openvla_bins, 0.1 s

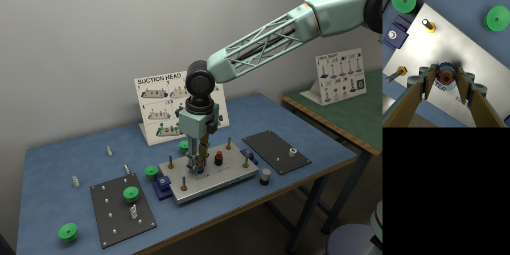R 25 135 911, -1 82 57, 58 -46 67, 45. Base. Camera 707, 1 -82 -57

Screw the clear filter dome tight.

128 128 128 128 154 146 53 128 128 128
